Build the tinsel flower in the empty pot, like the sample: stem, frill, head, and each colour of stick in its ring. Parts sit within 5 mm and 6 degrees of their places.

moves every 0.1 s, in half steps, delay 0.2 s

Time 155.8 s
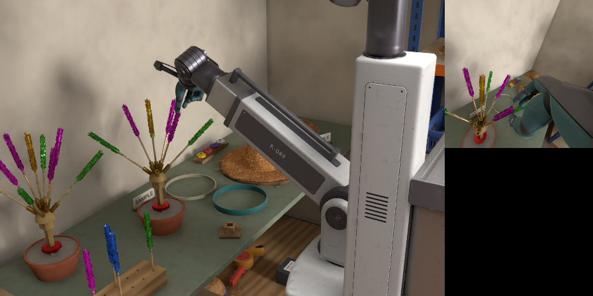C524 R463627611466592519525489596024t515528622i524567623m506567623r491531579l482532570e494598561

R453532410496488490500
R450538410496488490500
R452540409496490490500
R450540410496490490500
R450540410496488490500
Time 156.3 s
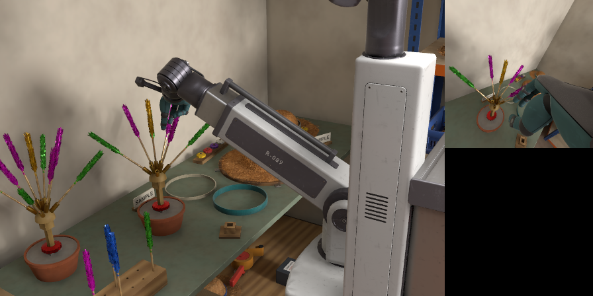C524 R453634590473595515516489598024t515528622i524567623m506567623r491531579l482532570e484603543

R452540412494488492500
R453540410494490492500
R453536410494490492500
R452536409496490490500
R453534407496490490500
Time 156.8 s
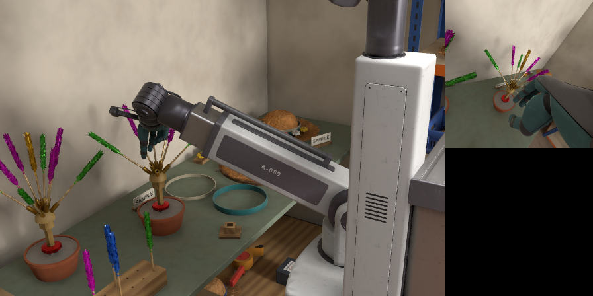C524 R441645565480597510506491599024t515528622i524567623m506567623r491531579l482532570e474610526

R453534407494490492500
R453532410496490493500
R452532409496490493500
R452532409496490490500
R452534409496490490500
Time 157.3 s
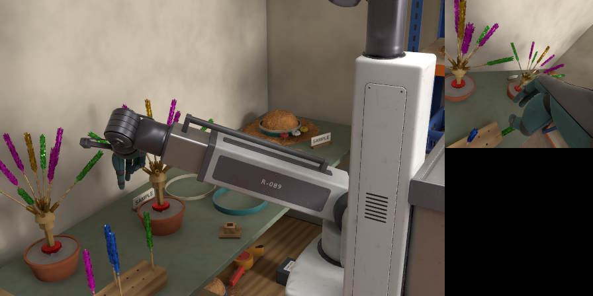C524 R429654540487599506497493600024t515528622i524567623m506567623r491531579l482532570e462615507

R453536410496490490500
R455538414494490492500
R456542422494490492500
R465542436494490492500
R477538458496492493500
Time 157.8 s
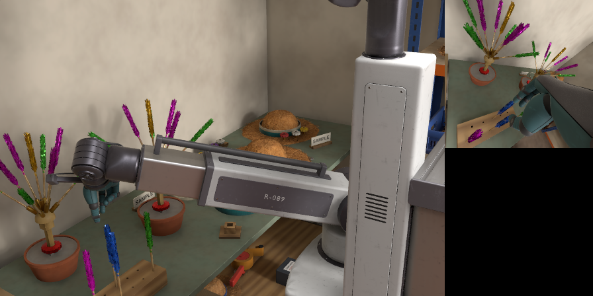C524 R417663516495600502488497599024t515528622i524567623m506567623r491531579l482532570e449621489

R487528482
R494514494499498499500
hold
R500500503
hold
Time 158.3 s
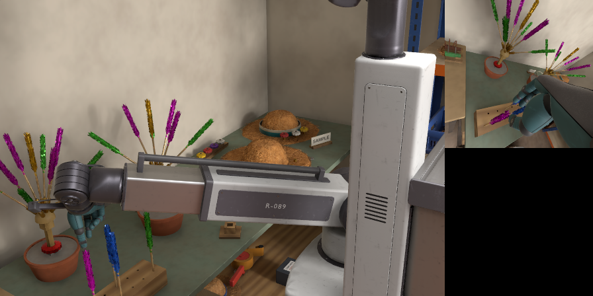C524 R412671508500600501484499599024t515528622i524567623m506567623r491531579l482532570e445626485

hold
hold
R501498504
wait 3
R496514501
R494530500
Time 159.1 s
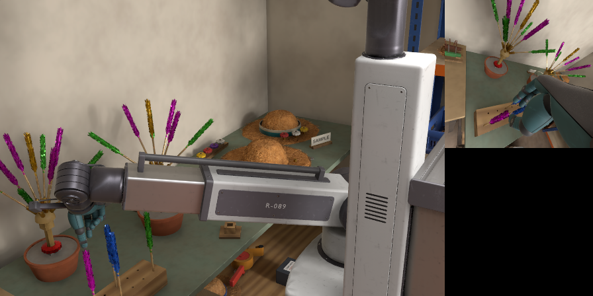C524 R413670508499600500484500599024t515528622i524567623m506567623r491531579l482532570e445625485

R496538501
R497538503
R499534504
R500526503
R500516503
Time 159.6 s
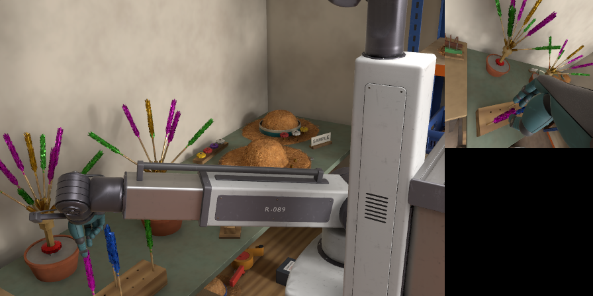C524 R412679508500600500484499599024t515528622i524567623m506567623r491531579l482532570e445633485

hold
hold
Rt500503500i500498500m500499500
Rt500506500i500494500m500496501
hold
Rt500505500i500495499m500495500
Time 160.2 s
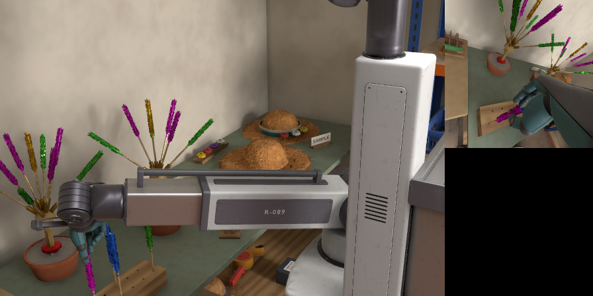C524 R412681508499600500484500599022t515529622i524566623m506566623r491531579l482532570e445635485

Rt500505500i500496499m501494500
Rm501494500
Rt500505500i500499500m500494500
Rt500500499m500499499
hold
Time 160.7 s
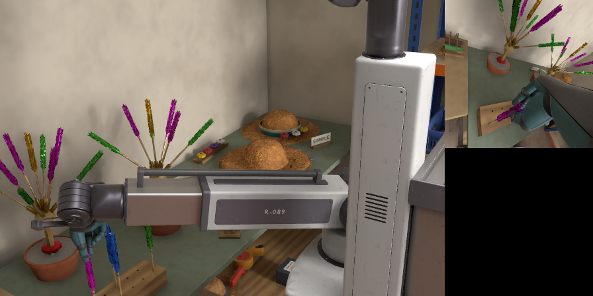C524 R412681508499600500484499599009t515535623i524559622m507559624r491531579l482532570e445635485

Ri500498500
Ri500495499
hold
Ri500499500
Rt501506498i499499499m499497499r500500498l500500499
